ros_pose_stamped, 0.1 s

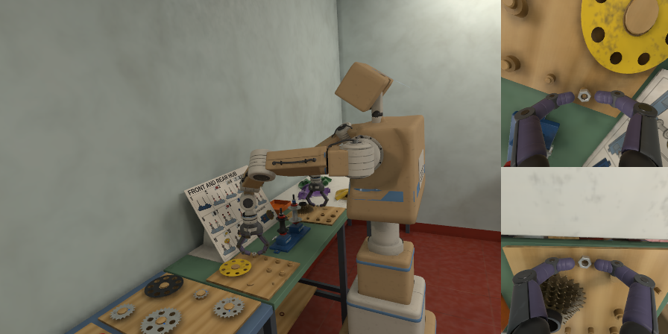R 430 -408 807, 0 0 -100, -100 2 0, 27, tips 0 -22 130, 0 22 130. L 465 223 818, 0 0 -100, 91 42 0, 28, tips 0 23 130, 0 -22 131. Base. Camera -199 1174 1426, 54 -81 -20, -84 -53 -11
right_pose: {position: {x: 0.4298, y: -0.4083, z: 0.8075}, orientation: {x: -0.699, y: 0.715, z: 0.001, w: 0.001}}
right_gripper: {position: 0.0270}
right_thumb: {thumb_x: 0.0000, thumb_y: -0.0220, thumb_z: 0.1302}
right_index: {index_x: 0.0000, index_y: 0.0216, index_z: 0.1303}
left_pose: {position: {x: 0.4652, y: 0.2232, z: 0.8185}, orientation: {x: 0.537, y: 0.844, z: 0.001, w: 0.002}}
left_gripper: {position: 0.0277}
left_thumb: {thumb_x: 0.0000, thumb_y: 0.0225, thumb_z: 0.1300}
left_index: {index_x: 0.0000, index_y: -0.0218, index_z: 0.1311}
base: {forward: 0.0000, left: 0.0000, turn_left: 0.000}

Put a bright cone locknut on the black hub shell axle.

right_pose: {position: {x: 0.4292, y: -0.4098, z: 0.8069}, orientation: {x: -0.699, y: 0.715, z: 0.001, w: 0.001}}
right_gripper: {position: 0.0172}
right_thumb: {thumb_x: 0.0000, thumb_y: -0.0170, thumb_z: 0.1302}
right_index: {index_x: 0.0000, index_y: 0.0166, index_z: 0.1303}
left_pose: {position: {x: 0.4664, y: 0.2233, z: 0.8181}, orientation: {x: 0.537, y: 0.843, z: 0.001, w: 0.002}}
left_gripper: {position: 0.0149}
left_thumb: {thumb_x: 0.0000, thumb_y: 0.0155, thumb_z: 0.1300}
left_index: {index_x: 0.0000, index_y: -0.0158, index_z: 0.1301}
